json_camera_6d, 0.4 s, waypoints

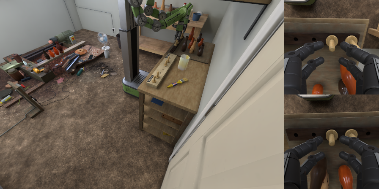R 411 -657 1382, -2 67 75, 47 -65 59, 31, tips 18 -24 147, 18 23 146, -18 23 147, -18 -23 146. L 523 -815 1523, -1 66 75, 48 -65 59, 31, tips 19 23 146, 18 -23 146, -18 -23 147, -18 24 147. Base. Camera 1514, 1 -66 -75
{"right": {"position": [0.411, -0.657, 1.382], "rotation": [-0.883, -0.361, 0.301, 0.470, -0.654, 0.593], "gripper": 0.031, "thumb": [0.018, -0.024, 0.147], "index": [0.018, 0.023, 0.146], "middle": [-0.018, 0.023, 0.147], "ring": [-0.018, -0.023, 0.146]}, "left": {"position": [0.523, -0.815, 1.523], "rotation": [-0.878, -0.366, 0.308, 0.478, -0.652, 0.588], "gripper": 0.031, "thumb": [0.019, 0.023, 0.146], "index": [0.018, -0.023, 0.146], "middle": [-0.018, -0.023, 0.147], "ring": [-0.018, 0.024, 0.147]}, "base": [0.000, 0.000, 0.000]}

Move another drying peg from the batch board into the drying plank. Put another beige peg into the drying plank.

{"right": {"position": [0.410, -0.622, 1.421], "rotation": [-0.883, -0.361, 0.301, 0.470, -0.654, 0.593], "gripper": 0.031, "thumb": [0.018, -0.024, 0.146], "index": [0.018, 0.024, 0.147], "middle": [-0.018, 0.023, 0.146], "ring": [-0.018, -0.023, 0.146]}, "left": {"position": [0.523, -0.779, 1.562], "rotation": [-0.882, -0.361, 0.302, 0.470, -0.655, 0.592], "gripper": 0.030, "thumb": [0.019, 0.024, 0.146], "index": [0.018, -0.023, 0.146], "middle": [-0.018, -0.023, 0.146], "ring": [-0.018, 0.024, 0.147]}, "base": [0.000, 0.000, 0.000]}
